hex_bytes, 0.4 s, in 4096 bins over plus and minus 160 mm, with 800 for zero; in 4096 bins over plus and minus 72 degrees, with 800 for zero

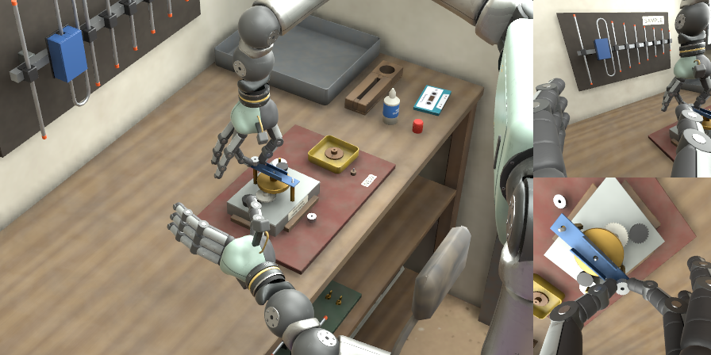R -36 1137 1375, 0 100 0, -96 0 -26, 10, tips 0 -14 144, 23 82 144, 0 13 145, -23 78 145. L -98 1025 1099, -51 -14 85, 81 24 53, 126, tips 0 76 145, 23 -74 147, 0 -74 147, -23 -74 147. Base. Camera 1249, -1 65 76, 100 1 0

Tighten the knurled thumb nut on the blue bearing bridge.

800800800800800800FFF800800800800800800800800800800800800800800800800800800000800800800800800800800800800800800800800800800
